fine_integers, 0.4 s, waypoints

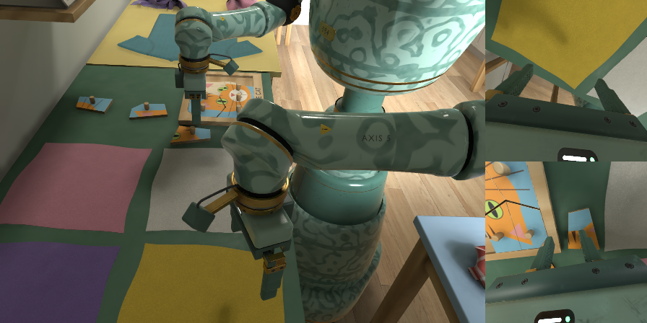R 399 -114 810, 0 -1 -100, 26 97 -1, 44. L 438 351 864, -1 0 -100, 0 -100 0, 110. Base. Camera 581 631 1307, -30 -70 -65, -94 35 5
39859,-11427,81002,4132,31137,-170,4414,43753,35119,86364,-31367,30,95,11000,0,0,0

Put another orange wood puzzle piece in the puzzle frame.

40792,-10066,80802,-275,31389,-49,4614,43737,35164,86384,-31416,0,3,11000,28,-12,0
